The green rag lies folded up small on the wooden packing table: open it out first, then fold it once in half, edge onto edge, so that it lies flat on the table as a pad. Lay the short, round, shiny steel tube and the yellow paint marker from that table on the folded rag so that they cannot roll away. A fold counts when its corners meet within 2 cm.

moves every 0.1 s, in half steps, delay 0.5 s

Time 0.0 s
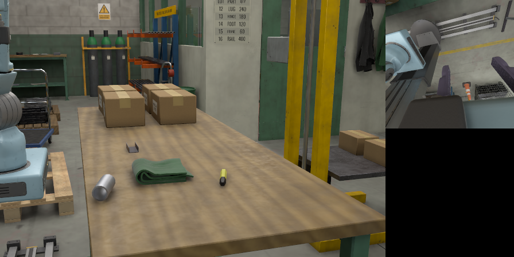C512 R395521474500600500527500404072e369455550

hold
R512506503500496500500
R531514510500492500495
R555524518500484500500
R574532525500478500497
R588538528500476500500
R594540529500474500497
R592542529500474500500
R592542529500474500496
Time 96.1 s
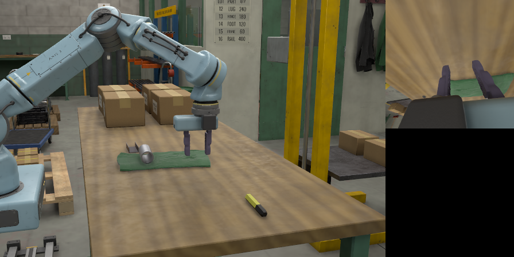C512 R513572501500600500402500478036e447497542

R561514427500500498500
R550514440
R537510455
R524506474
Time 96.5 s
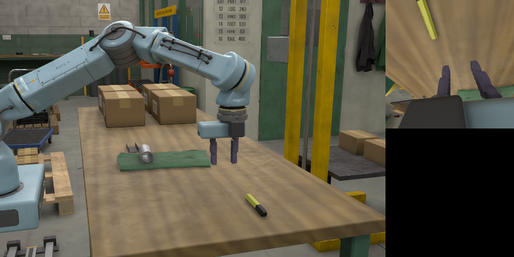C512 R526572485500600500402500478035e456505530

R509504489
R502500500
hold
hold
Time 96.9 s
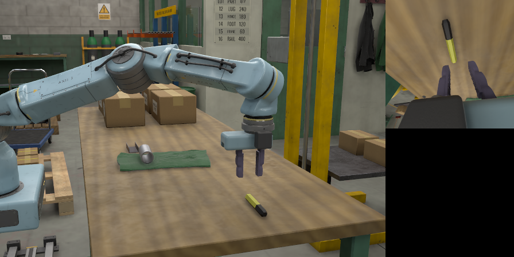C512 R537575471500600500402500478033e464519509

hold
R500520498
R500542496
R502560496
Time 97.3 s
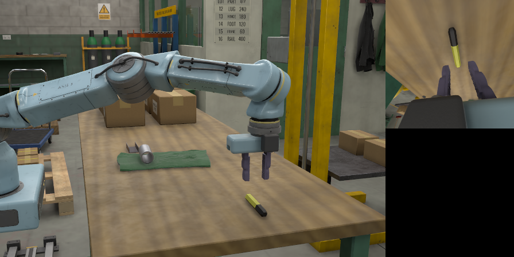C512 R540575469500600500403501478033e465524503

R502562498
R500550498
R500534500500500500483
R498516500
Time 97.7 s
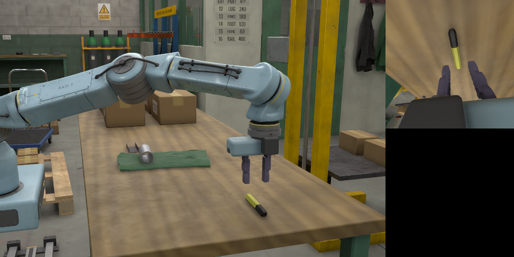C512 R540580468500600500402500478033e466526503

R494506498500500500477
R492500499
R492498499
hold
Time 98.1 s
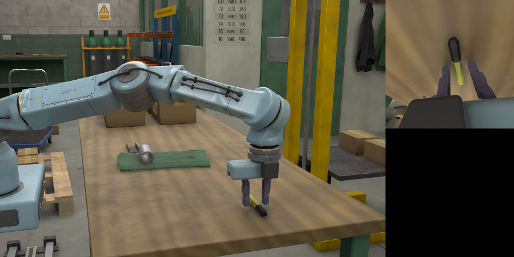C512 R540591468500600500402500478031e467530504

hold
hold
hold
hold
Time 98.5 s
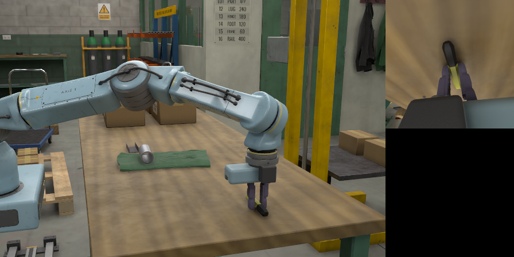C512 R538592468500600500402501478015e467529505

hold
R500500498
hold
hold
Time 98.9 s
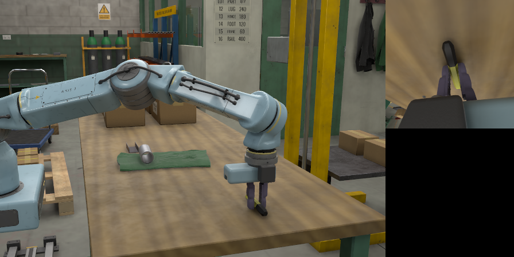C512 R538591467500600500402501478015e467529505

hold
R500478500
R498454502
R493428509e491466511
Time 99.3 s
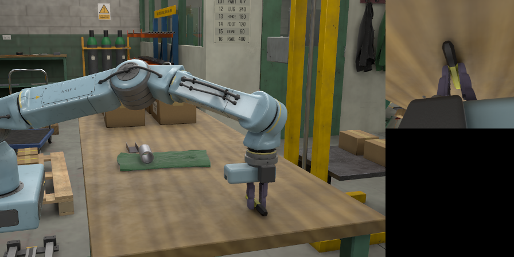C512 R538591467500600500402500478015e467529505

R488416523
R474424550
R461448573
R452474588
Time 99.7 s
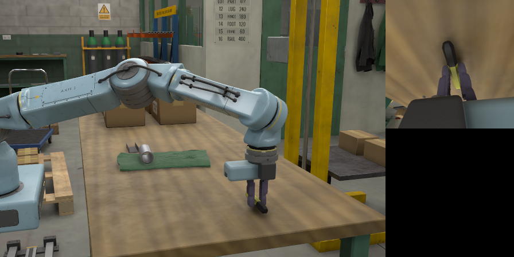C512 R538587467501600500402501478015e466526505

R450492590
R450500592e461456593
R451500594e458464589
R449500596e452464584
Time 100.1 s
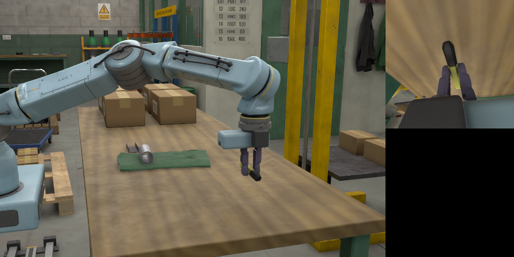C512 R534573475501600500402501478015e463517511

R449500592e451468576
R449500594
R451500592
R450500592
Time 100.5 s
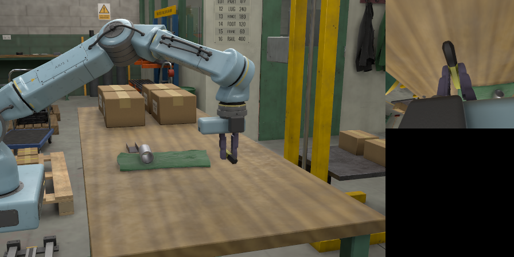C512 R522570497501600500402501478015e452502537

R451500594
R451500592e444486560
R449502594e440490560
R449508594e442494556
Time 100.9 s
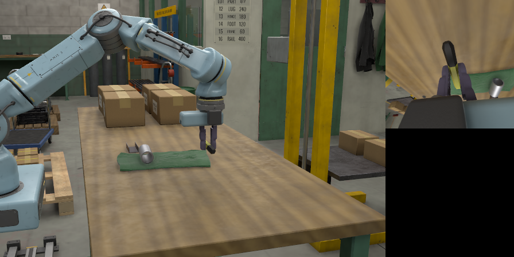C512 R511571517501600500402501478015e441495552

R454518588500502500500e448500552
R463544571e465516549
R472568554
R484568529
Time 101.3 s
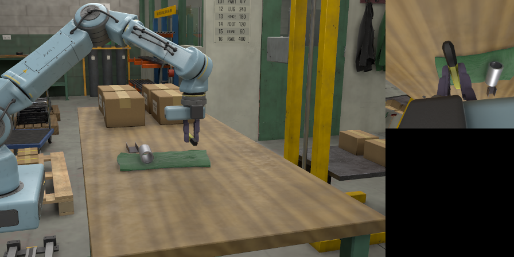C512 R500571538501600500402501478015e428492566

R493554511
R498536502
R500524500
R500510500
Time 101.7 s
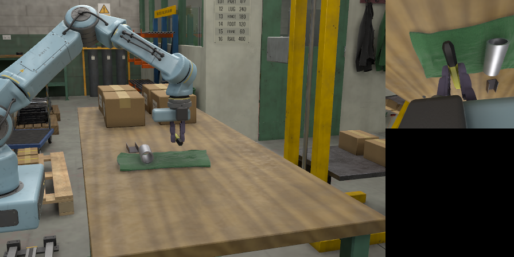C512 R491580553501600500402501479015e420495576

hold
R500500500
hold
R500500500500500500513
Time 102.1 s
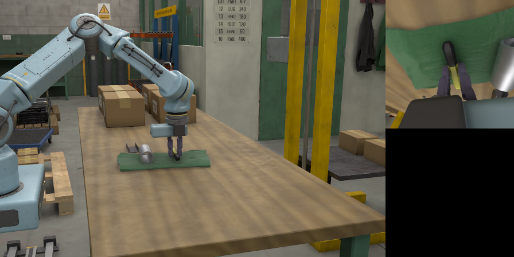C512 R490588555501600500402501479015e422499578

R504500500
R508500501
hold
R502496500
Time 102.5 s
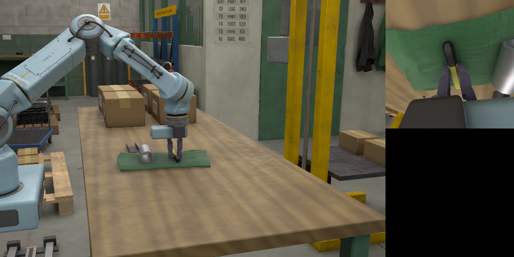C512 R490589555501600500402501479015e422499579

R500472496
R501444488500500500511
R502424466
R504418444500500500523e493454460
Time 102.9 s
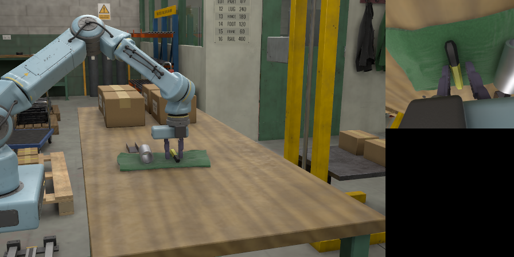C512 R491589555501600500402501479028e423500579

R504426421e503458452
R505436409500500500516e510460445
R505442401e514464441
R505446405500500502513e514470443
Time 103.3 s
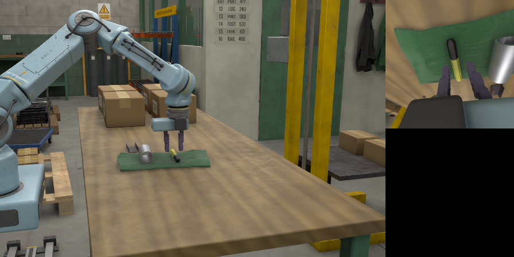C512 R491578552501600500402501479038e421493575

R505458425e513478455
R504470448500500500500e508486467
R502486474
R499494490
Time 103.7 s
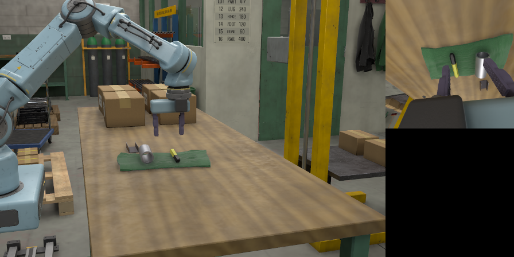C512 R493564533501600500402501479065e422485563

hold
hold
hold
hold
